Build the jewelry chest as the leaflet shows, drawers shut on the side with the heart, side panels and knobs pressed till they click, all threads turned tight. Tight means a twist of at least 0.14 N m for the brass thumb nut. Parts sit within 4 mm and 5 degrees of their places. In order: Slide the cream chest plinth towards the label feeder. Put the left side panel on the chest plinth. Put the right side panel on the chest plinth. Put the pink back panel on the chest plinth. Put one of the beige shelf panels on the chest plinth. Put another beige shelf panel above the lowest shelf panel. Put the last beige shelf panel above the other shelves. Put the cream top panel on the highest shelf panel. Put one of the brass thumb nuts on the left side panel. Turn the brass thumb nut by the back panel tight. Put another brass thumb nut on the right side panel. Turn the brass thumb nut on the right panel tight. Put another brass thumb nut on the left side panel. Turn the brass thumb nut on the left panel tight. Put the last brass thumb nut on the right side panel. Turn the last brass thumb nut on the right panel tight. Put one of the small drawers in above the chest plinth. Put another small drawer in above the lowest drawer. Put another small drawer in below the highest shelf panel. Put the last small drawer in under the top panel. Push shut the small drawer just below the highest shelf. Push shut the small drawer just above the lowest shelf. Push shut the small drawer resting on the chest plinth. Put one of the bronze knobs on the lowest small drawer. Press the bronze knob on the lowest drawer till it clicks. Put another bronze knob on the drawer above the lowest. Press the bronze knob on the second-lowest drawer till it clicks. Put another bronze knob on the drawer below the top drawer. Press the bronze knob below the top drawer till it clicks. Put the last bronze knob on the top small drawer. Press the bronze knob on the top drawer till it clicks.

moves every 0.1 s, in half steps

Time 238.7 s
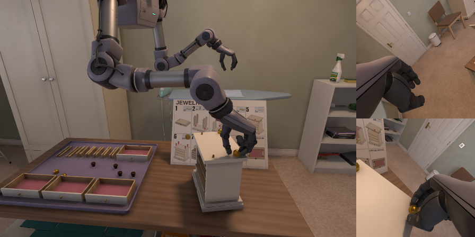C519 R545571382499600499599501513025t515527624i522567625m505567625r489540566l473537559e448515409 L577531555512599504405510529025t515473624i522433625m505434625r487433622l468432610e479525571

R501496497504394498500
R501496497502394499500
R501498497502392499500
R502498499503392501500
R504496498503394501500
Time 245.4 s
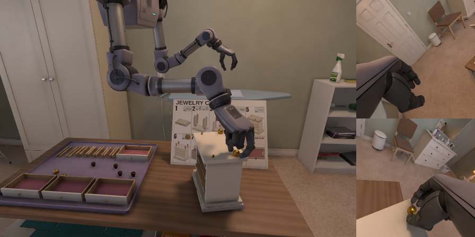C519 R545570381499600499573500432026t515526625i522567626m505567625r489540565l473538559e454523431 L577531556512599504405510529025t515473624i522433625m505434625r487433622l468432610e479525571

R498500501502394499500
R498500501504390498500
R498498501504394498500
R499498498502392499500
R500500500504394498500
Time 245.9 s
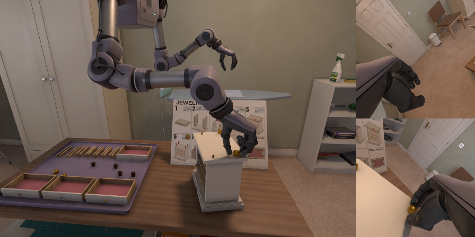C519 R545571381499600498599501512026t515526625i522567626m505567625r489540566l473538560e448515409 L577531555512599504405510529025t515473624i522433625m505434625r487433622l468432610e479525571

R500498500504392500500
R499498498503392501500
R502498499503394501500
R500498500504392500500
R500498500503394501500
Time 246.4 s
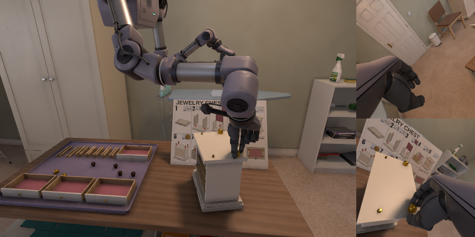C519 R545571381501600499537500593026t515526625i522567626m505567625r489540566l473538560e471507402 L577531555512599504405510529025t515473624i522433625m505434625r487433622l468432610e479525570

R500498500501392502500
R502498504501398502500
R503496505502434504500
R500496504500474504500
R496500502499494503500
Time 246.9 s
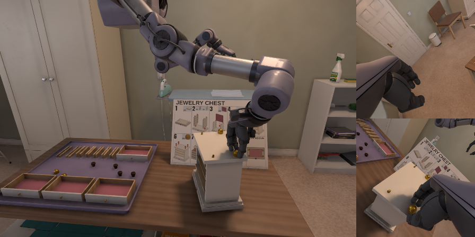C519 R545570381500600500481500598026t515527625i522567626m505567625r489540566l473538560e497496407 L577531555512599504405510529025t515473624i522433625m505434625r487433622l468432610e479525570

hold
hold
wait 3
R499500503
hold
hold
